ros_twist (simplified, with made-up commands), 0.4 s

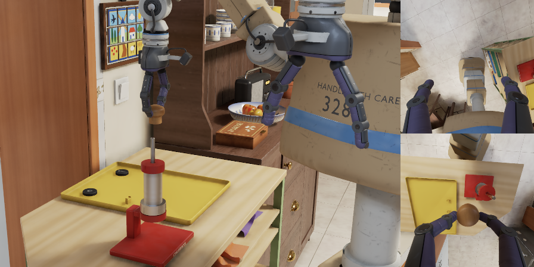R 200 -481 323, -1 -2 -100, 93 37 -1, 34, tips 0 -24 145, 0 27 146. L 404 68 434, 0 0 -100, 0 -100 0, 126, tips 0 75 146, 0 -74 147. Base. Camera 1030 451 633, -70 -66 -28, -69 72 2

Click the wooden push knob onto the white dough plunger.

right_twist: {linear: {x: 0.107, y: 0.101, z: 0.006}, angular: {x: 0.01, y: 0.00, z: 0.11}}
right_gripper: {position: 0.020}
right_thumb: {thumb_x: 0.000, thumb_y: 0.000, thumb_z: 0.000}
right_index: {index_x: 0.000, index_y: 0.000, index_z: 0.000}
left_twist: {linear: {x: 0.001, y: 0.001, z: 0.000}, angular: {x: 0.00, y: 0.00, z: 0.00}}
left_gripper: {position: 0.126}
left_thumb: {thumb_x: 0.000, thumb_y: 0.000, thumb_z: 0.000}
left_index: {index_x: 0.000, index_y: 0.000, index_z: 0.000}
cmd_vel: {linear: {x: 0.000, y: 0.000}, angular: {z: 0.000}}
